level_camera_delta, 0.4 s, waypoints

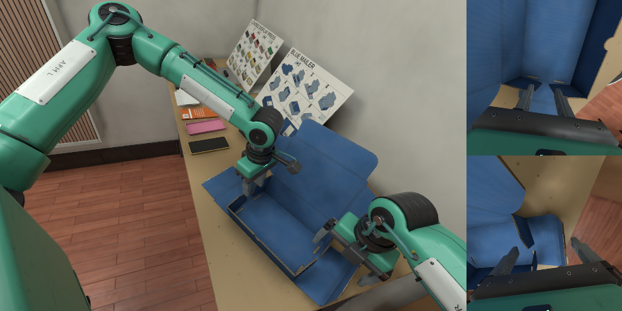R 288 505 218, -6 100 8, 67 9 -73, 110. L 98 490 405, 3 100 1, -74 3 -67, 44. Base. Camera 573, 6 68 73, 100 -8 0

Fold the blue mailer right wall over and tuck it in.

R486534519512500511500 L499526501500501500506 B500500500
